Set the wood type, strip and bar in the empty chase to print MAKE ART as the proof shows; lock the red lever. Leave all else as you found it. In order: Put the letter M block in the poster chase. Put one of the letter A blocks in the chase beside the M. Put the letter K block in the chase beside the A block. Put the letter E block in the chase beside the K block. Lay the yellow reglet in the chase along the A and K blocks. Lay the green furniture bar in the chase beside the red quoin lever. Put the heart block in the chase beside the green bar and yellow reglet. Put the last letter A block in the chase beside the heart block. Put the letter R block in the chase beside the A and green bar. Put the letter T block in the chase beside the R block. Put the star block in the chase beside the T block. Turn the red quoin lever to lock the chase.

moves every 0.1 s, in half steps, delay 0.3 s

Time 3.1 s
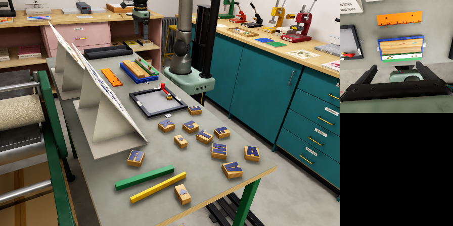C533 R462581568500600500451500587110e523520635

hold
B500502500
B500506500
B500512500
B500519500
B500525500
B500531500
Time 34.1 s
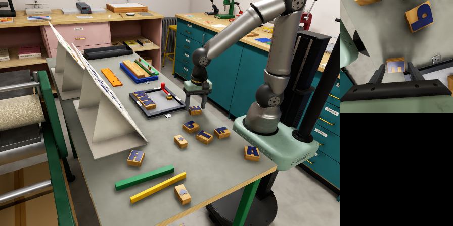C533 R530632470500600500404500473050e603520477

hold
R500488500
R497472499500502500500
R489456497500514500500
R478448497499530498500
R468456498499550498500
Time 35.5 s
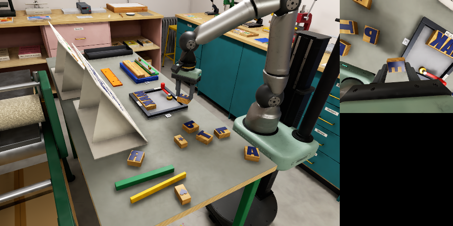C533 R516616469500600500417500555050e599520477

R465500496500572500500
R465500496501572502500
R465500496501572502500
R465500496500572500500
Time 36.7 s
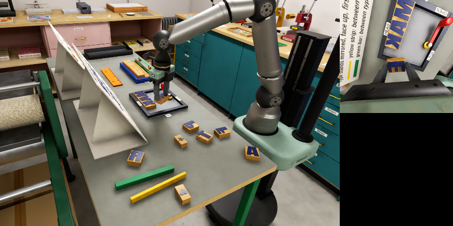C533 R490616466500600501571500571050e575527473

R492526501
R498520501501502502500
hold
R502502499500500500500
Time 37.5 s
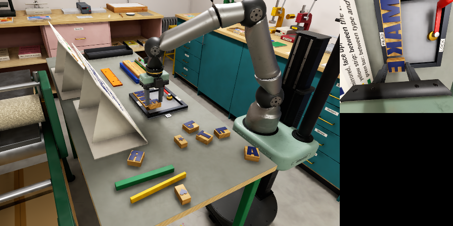C533 R485622465500600500587500549050e569530471

R500512500499502498500
R500514500
R500514500
R499510503
R497506505
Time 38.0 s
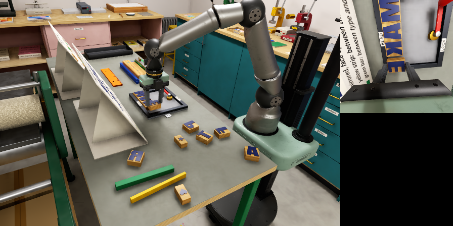C533 R485624465501600500588499548050e568530471

R497508505
R499512503
R497514499
R497514497
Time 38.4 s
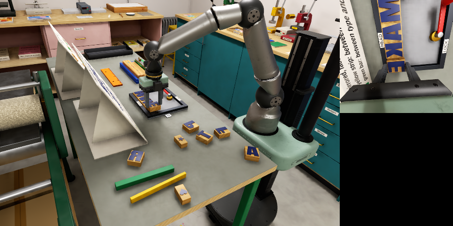C533 R485626466501600500588500548050e567531471

R497512499
R500508500
R500504500
hold
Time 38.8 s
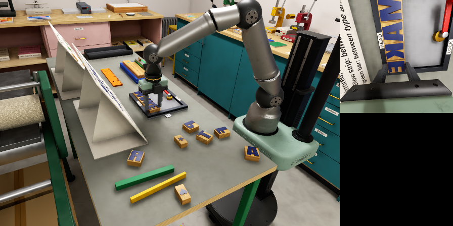C533 R484629465501600500588499548050e566532471

hold
R500502500500500500510
R500502500500500500507
hold
hold
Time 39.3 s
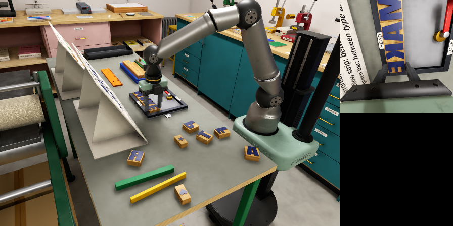C533 R484630465501600500588500548060e565532471

R499492498
R499480498
R504464486500494500500
R508452460500484500500
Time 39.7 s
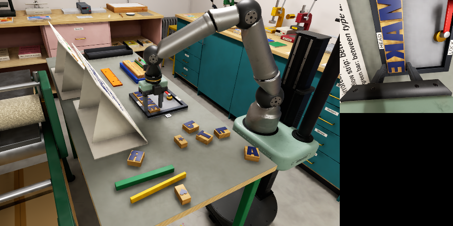C533 R484629465501600500588499548057e565532471

R515456428500470500490
R521478403500458500500
R525494387500448500485
R523500383500442500500
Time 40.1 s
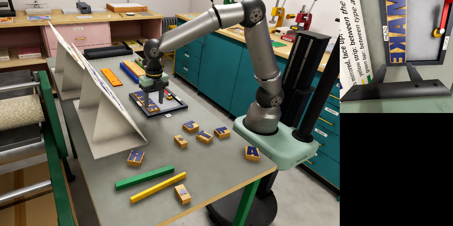C533 R486620456501600500581500559047e569530469

R523500383500438500490
R525500383500436500500
R525500383500434500500
R524500385500432500500
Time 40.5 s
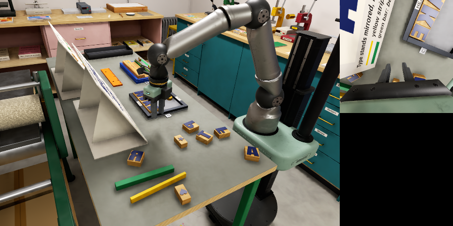C533 R491620434500600500553500585021e570530465

R524500385498434501500
R525502383497436499500
R525502383499440498500
R523500383500444500500
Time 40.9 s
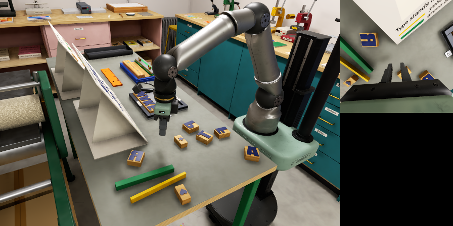C533 R497619408500600501504499600022e568533457

R523508394498452501500
R518528412498462501500
R512538439500476500500e478532469
R506534473500490500500
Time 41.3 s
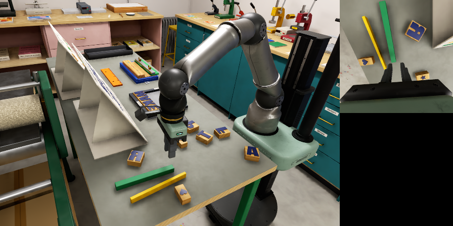C533 R503620379500600500456500590022e562541444

R501524496
R500512500
R500506500
hold
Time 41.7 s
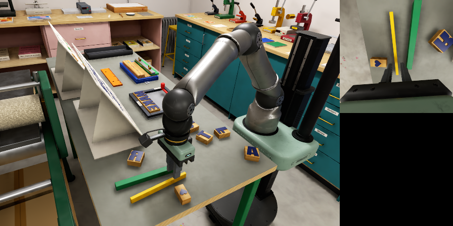C533 R504627371500600500446500584022e558546439

hold
hold
R500504500
R500512500
R502522499
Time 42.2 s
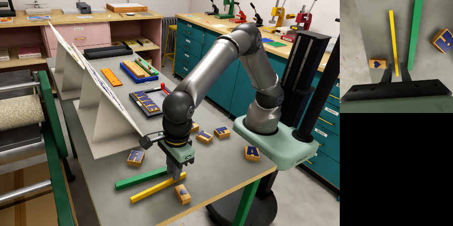C533 R504628371500600500446500584022e558546439

R503526501
R503522501
R500514500
R500508500
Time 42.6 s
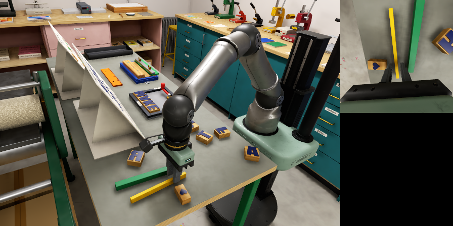C533 R505632371500600500446500584022e558546439

R500504500
hold
R500500500500500500478
R500500500
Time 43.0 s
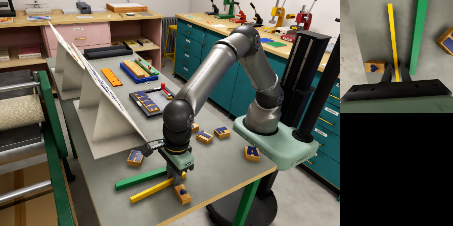C533 R505634371500600500446500584022e557547439

hold
hold
hold
hold
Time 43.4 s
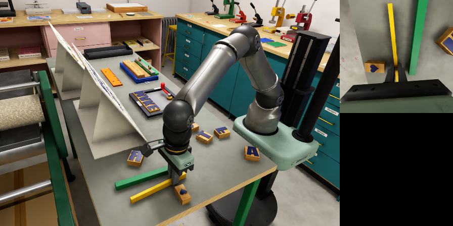C533 R505634371500600500446500584008e557547439

R500486500
R501468504
R509446520500506500500
R518434543500516500500
R528440575500528500500
R534458600500538500500
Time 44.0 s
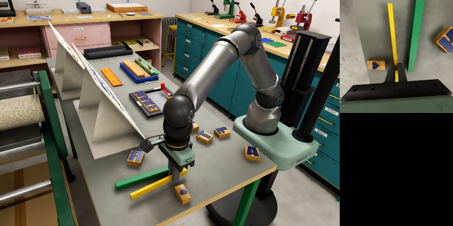C533 R506628373500600500448500585008e560544441

R533478615499546498500
R526494620499552498500
R518500620499554498500
R511498620499556498500
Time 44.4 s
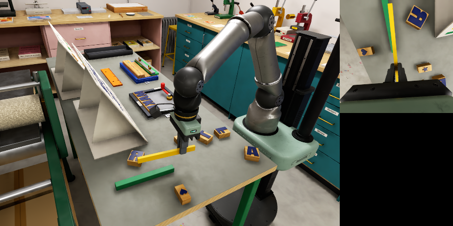C533 R512618393500600499473501596008e573531454

R499500622499558498500
R491500623499560498500
R482500621501560496500
R473500618501558496500
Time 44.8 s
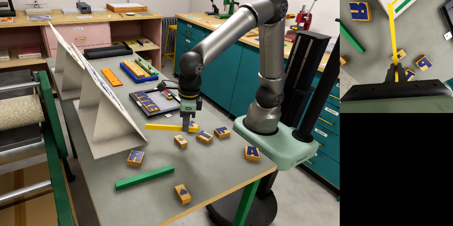C533 R515618417501600498511502599008e583525463

R461500615501556497500
R454500613499554498500
R447500609499550498500
R440500607501546497500
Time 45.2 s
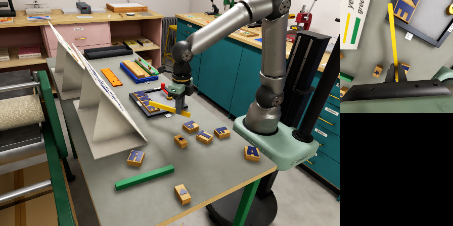C533 R509618447502600497559501581008e587523471

R441506592502538499500
R449514575500530500500
R468522544500516500500
R487528517502506499500
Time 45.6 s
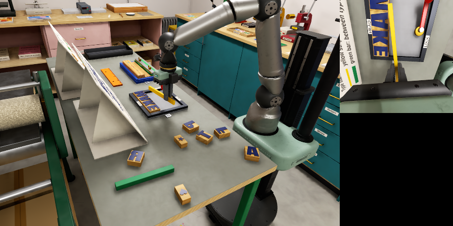C533 R496619470503600496583500556008e578526474

R496520501
R500508500
hold
hold
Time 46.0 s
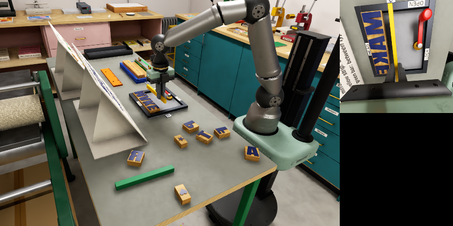C533 R492623476503600496587499549008e573528475

R499500498
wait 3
R500510500
R501520497
R501524497
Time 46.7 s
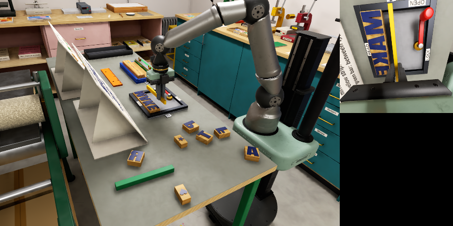C533 R492624476503600496587499549008e573528475

R500522500
R497514505
R497506505
R497506503501500502500
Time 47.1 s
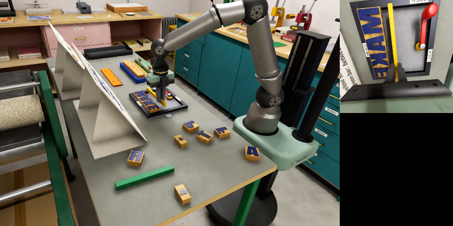C533 R492628476503600496587499549008e571529475

R498510501
R500512500505500503500
R502512499508500504500
R502510499
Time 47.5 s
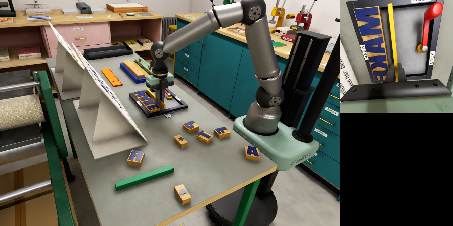C533 R491630477502600496587500549008e570529475

R502508499
hold
hold
R499502498500500500510
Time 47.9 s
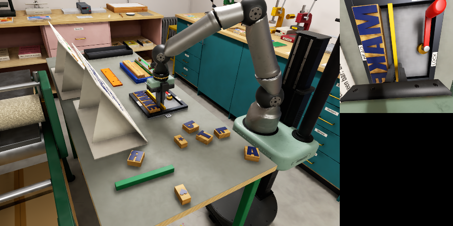C533 R492632477500600500587500549008e570529474

R499502498501500502507
hold
hold
R500492500
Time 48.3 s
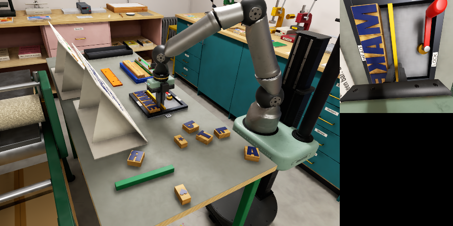C533 R492633476500600500587500549015e570529474

R500478500
R500460487500496500500
R500442462500486500500
R503446430499474498504
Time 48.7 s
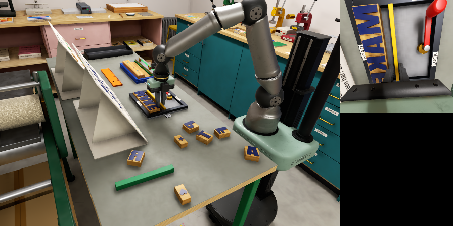C533 R492631476499600500587500549015e571529474

R504466400500462500500
R503486384500454500510e498502482
R503494379500448500500e487508479
R503500379500442500505e483512472
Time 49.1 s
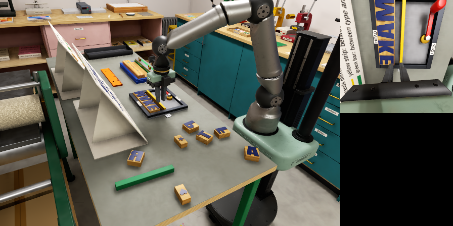C533 R492620462500600500576500564019e575527471

R504500375500440500500e478514469
R503500377500440500500
R503500379500438500500
R505500379500438500500
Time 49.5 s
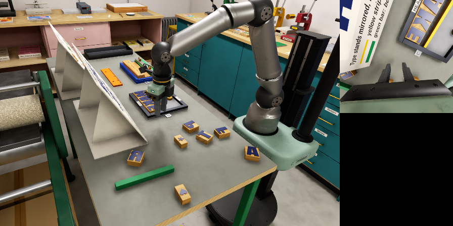C533 R493619434500600500542500591031e572529465

R503502377500440500500
R503502377500444500500
R503500377498448501500
R504510387498456501500
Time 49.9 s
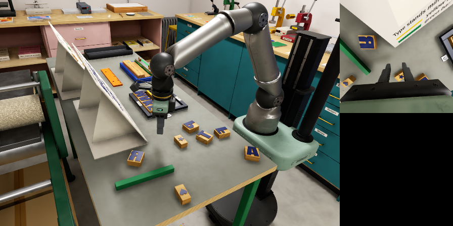C533 R494619410500600501501499600031e567533459

R504528406500466500500
R502536434500476500500
R501534470
R500524494
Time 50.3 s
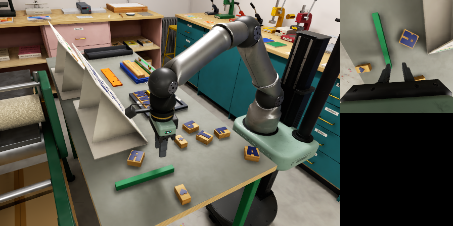C533 R494621384500600500464500593031e559542447

R498514501
hold
R501502502
hold
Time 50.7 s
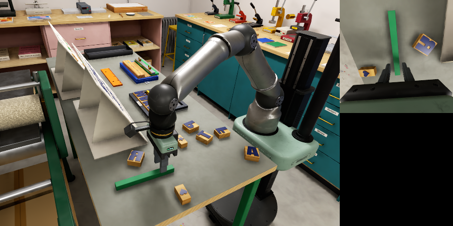C533 R495628378500600500457500590031e555547441

hold
hold
R500512500
R500524500
R500528500
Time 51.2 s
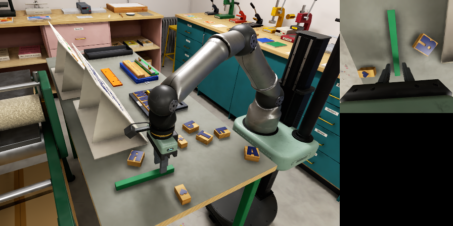C533 R495628378500600500458500591031e555547441

R500524500
R500516500
R500508500
hold
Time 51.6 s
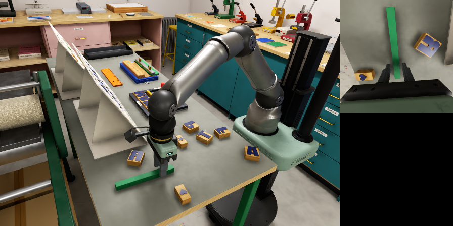C533 R495633378500600500458500591031e554548441

hold
R500500500500498500478
hold
hold
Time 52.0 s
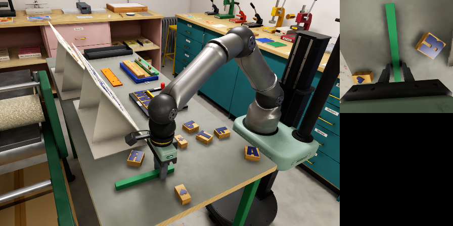C533 R495635378500600500458500591031e554548441

hold
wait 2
R500486500
R503470501
R516448512
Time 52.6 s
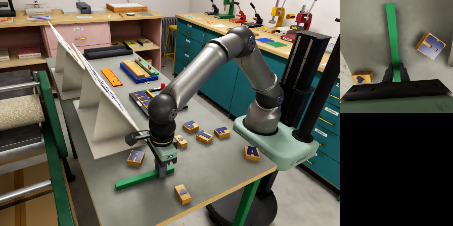C533 R495634378500600500457500590017e554548441

R534432527
R553438554
R563458578499502498500
R555476598499508498500
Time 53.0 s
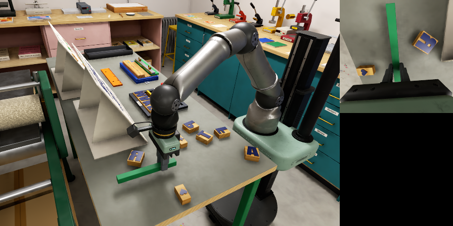C533 R498624381499600500457500590017e559542444

R542492611499516498500
R525500618499534498500
R513500620499550498500
R501500620501560497500
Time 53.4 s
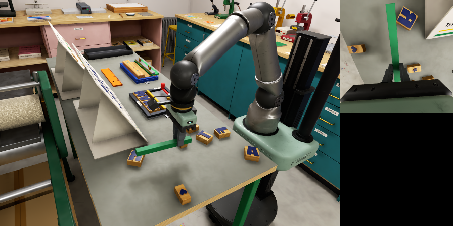C533 R510618402500600499463501593017e575529458

R492500618499566498500
R485500618499570498500
R482498619499572498500
R477500617499572496500
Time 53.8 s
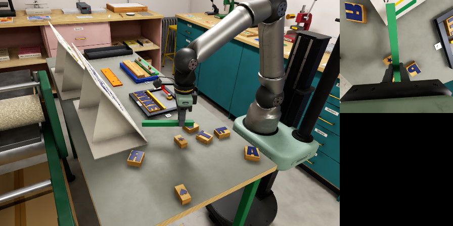C533 R511618429501600498507502600017e585524468

R472500614501570496500
R468500615501568496500
R467500612501562497500
R467506601502550499500
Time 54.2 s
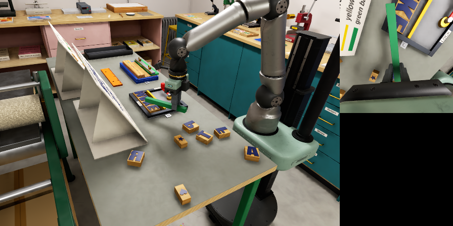C533 R506618455502600497559502581017e586523473

R472516583500538500500
R482522548500520500500
R493526519502506499500
R499518503
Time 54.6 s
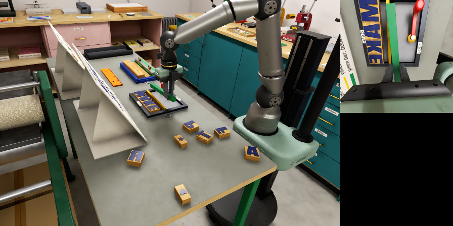C533 R499620477502600496586500551017e580525476

R502508499500500500500
hold
hold
hold
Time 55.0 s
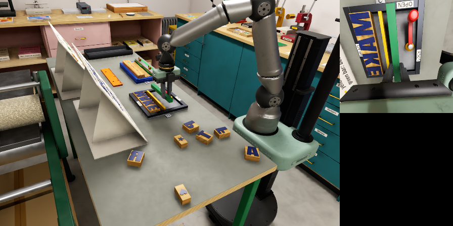C533 R498624480502600496587500549017e578526476

R499510498
R499522498e492502507
R501524497
R501520502
R499514503
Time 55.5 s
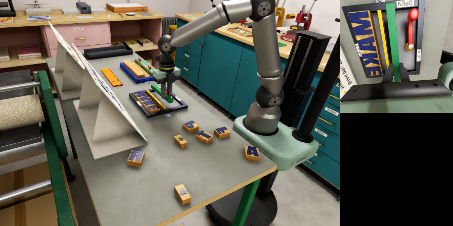C533 R498624480502600496587500549017e578526476

R497506505
R497506505
R499510503503500501500
R500512500505500503500
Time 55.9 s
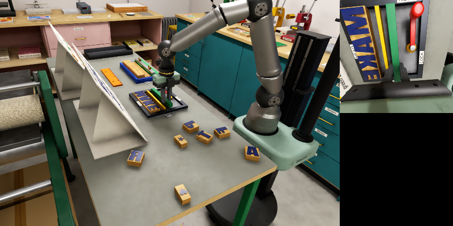C533 R498629480503600496587500549017e575527477

R499512496506500504500
R488508489505500503500
R479502486503500501500
R477502486
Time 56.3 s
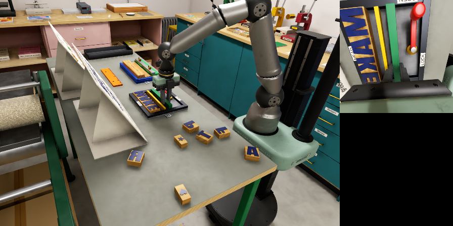C533 R498631480501600498587500549017e575527477

R482500489
R489500493
hold
R510500505
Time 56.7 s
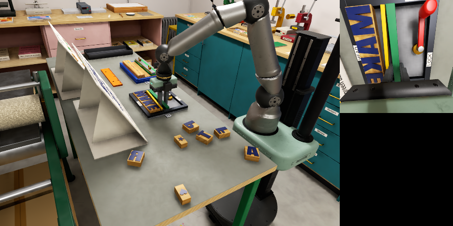C533 R494632478500600500587500549017e572528476

R523500512
R536498520
R540500521
R533500517
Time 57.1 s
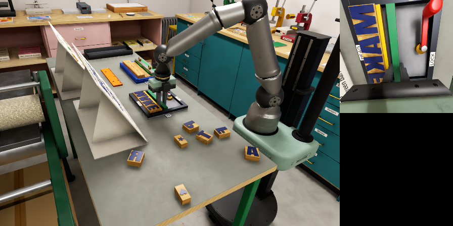C533 R494632478500600500587500549017e573528476

R523500512
R513502506
R505504503
hold
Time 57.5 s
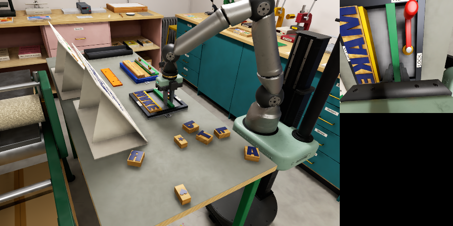C533 R501632482499600500587501549017e578526477

hold
R502502499500500500510
R502502499500500500507
hold
R498500501
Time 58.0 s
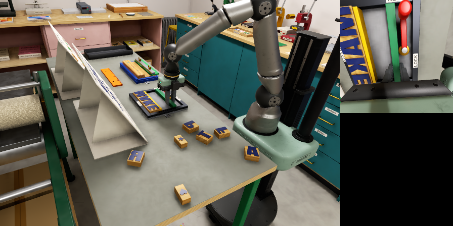C533 R503633482500600500587500549017e579525477

R498492501
R500478500
R502460487500498500500
R503444463500490500500
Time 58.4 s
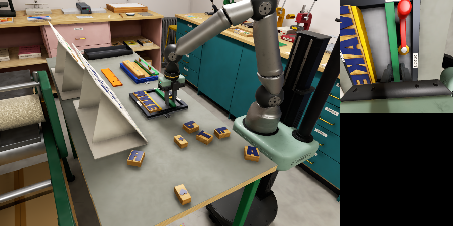C533 R503633482500600500587500549024e579525477

R503446432500482500506
R507464403500474500500
R507484384501466497517
R508494380500460500500
